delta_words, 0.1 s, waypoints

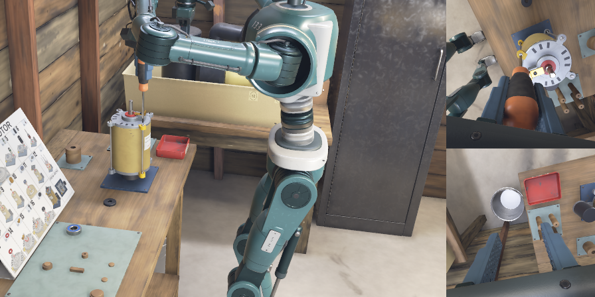R -92 536 1938, 1 100 1, -10 1 -99, 50. L -190 543 1589, 0 100 0, -75 0 66, 29. Base. Camera 921, 3 43 90, 100 -7 0

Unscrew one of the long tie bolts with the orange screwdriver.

R right 0 tipaway 0 L down 2 tipnear 1 cw 55 close 28 B500499500
